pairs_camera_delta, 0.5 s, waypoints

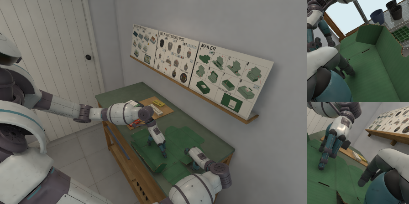R 209 337 985, -16 47 87, -32 -86 41, 40, tips 21 17 153, 21 99 155, 9 54 93. L 26 306 1079, 2 84 55, -70 -38 61, 85, tips 21 15 150, 22 -126 154, 9 -55 93. Base. Camera 866, -1 -84 -55

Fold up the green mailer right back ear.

R: position x=-46 y=-54 z=+46 rotation rx=-7.4 ry=+1.6 rz=-2.4 grip=+1 thumb thumb_x=+0 thumb_y=+0 thumb_z=+0 index index_x=+0 index_y=+0 index_z=+0 middle middle_x=+0 middle_y=+0 middle_z=+0 | L: position x=-3 y=+13 z=+9 rotation rx=+0.2 ry=-0.6 rz=+0.8 grip=-14 thumb thumb_x=-2 thumb_y=-7 thumb_z=+2 index index_x=+3 index_y=+13 index_z=+3 middle middle_x=+0 middle_y=+0 middle_z=+0 | base forward=-1 left=-1 turn_left=+0.0
